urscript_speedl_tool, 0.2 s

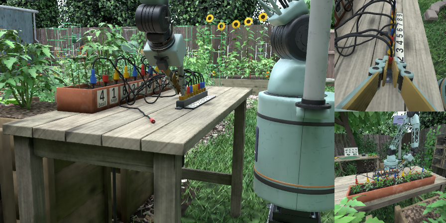R 50 149 1312, 28 70 65, 92 0 -39, 11. Camera 228, 0 18 98, 100 -1 0

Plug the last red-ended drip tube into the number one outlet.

speedl(in_tool([-0.004, -0.001, 0.004, 0.00, 0.00, 0.00]), a=5)
rq_move(255)
